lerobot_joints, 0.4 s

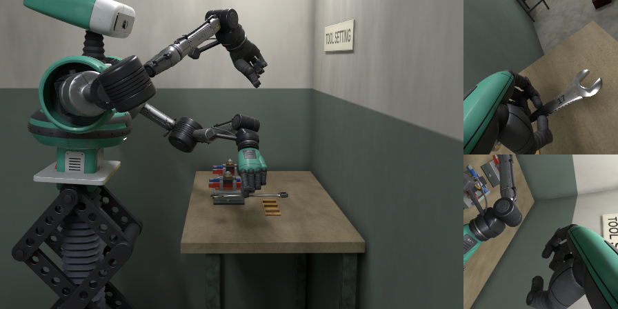R joints 104 61 -70 111 104 -66 -47, 487 -140 360, 57 -1 -82, 1 100 0, 17, tips 17 24 106, 17 70 108, 7 43 74, -10 40 66, -22 39 59. L joints 57 9 -59 83 67 -69 -28, 454 -137 60, 1 -5 -100, -8 100 -5, 4, tips 18 -33 106, 19 -60 108, 6 -44 68, -10 -41 60, -21 -41 54. Torso joints 306. Base. Camera 374 -1639 442, 3 98 -17, 100 -3 0
{"right_j1.pos": 103.8, "right_j2.pos": 61.1, "right_j3.pos": -70.3, "right_j4.pos": 110.7, "right_j5.pos": 104.1, "right_j6.pos": -65.8, "right_j7.pos": -47.3, "right_grip.pos": 18, "right_thumb_x.pos": 16.8, "right_thumb_y.pos": 24.2, "right_thumb_z.pos": 106.0, "right_index_x.pos": 17.0, "right_index_y.pos": 69.5, "right_index_z.pos": 107.6, "right_middle_x.pos": 6.5, "right_middle_y.pos": 43.3, "right_middle_z.pos": 74.3, "right_ring_x.pos": -10.1, "right_ring_y.pos": 40.4, "right_ring_z.pos": 65.9, "right_little_x.pos": -21.7, "right_little_y.pos": 39.2, "right_little_z.pos": 59.5, "left_j1.pos": 56.6, "left_j2.pos": 8.9, "left_j3.pos": -59.1, "left_j4.pos": 83.4, "left_j5.pos": 67.0, "left_j6.pos": -69.1, "left_j7.pos": -28.0, "left_grip.pos": 4, "left_thumb_x.pos": 17.9, "left_thumb_y.pos": -32.5, "left_thumb_z.pos": 106.4, "left_index_x.pos": 19.0, "left_index_y.pos": -59.8, "left_index_z.pos": 108.4, "left_middle_x.pos": 6.2, "left_middle_y.pos": -43.8, "left_middle_z.pos": 68.4, "left_ring_x.pos": -9.6, "left_ring_y.pos": -40.7, "left_ring_z.pos": 60.2, "left_little_x.pos": -21.4, "left_little_y.pos": -40.5, "left_little_z.pos": 54.3, "t1.pos": 306.2, "forward.pos": 0.0, "left.pos": 0.0, "turn_left.pos": 0.0}

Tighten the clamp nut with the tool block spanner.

{"right_j1.pos": 103.8, "right_j2.pos": 61.1, "right_j3.pos": -70.3, "right_j4.pos": 110.8, "right_j5.pos": 104.1, "right_j6.pos": -65.8, "right_j7.pos": -47.2, "right_grip.pos": 18, "right_thumb_x.pos": 16.8, "right_thumb_y.pos": 24.2, "right_thumb_z.pos": 106.0, "right_index_x.pos": 17.0, "right_index_y.pos": 69.6, "right_index_z.pos": 107.6, "right_middle_x.pos": 6.5, "right_middle_y.pos": 43.4, "right_middle_z.pos": 74.4, "right_ring_x.pos": -10.0, "right_ring_y.pos": 40.3, "right_ring_z.pos": 65.2, "right_little_x.pos": -21.5, "right_little_y.pos": 39.3, "right_little_z.pos": 59.5, "left_j1.pos": 56.8, "left_j2.pos": 19.3, "left_j3.pos": -53.4, "left_j4.pos": 96.2, "left_j5.pos": 67.2, "left_j6.pos": -73.9, "left_j7.pos": -17.9, "left_grip.pos": 0, "left_thumb_x.pos": 17.9, "left_thumb_y.pos": -34.5, "left_thumb_z.pos": 104.7, "left_index_x.pos": 19.7, "left_index_y.pos": -54.6, "left_index_z.pos": 105.8, "left_middle_x.pos": 6.3, "left_middle_y.pos": -43.7, "left_middle_z.pos": 68.5, "left_ring_x.pos": -9.8, "left_ring_y.pos": -39.9, "left_ring_z.pos": 60.2, "left_little_x.pos": -21.0, "left_little_y.pos": -40.6, "left_little_z.pos": 54.3, "t1.pos": 306.1, "forward.pos": 0.1, "left.pos": 0.1, "turn_left.pos": 0.0}
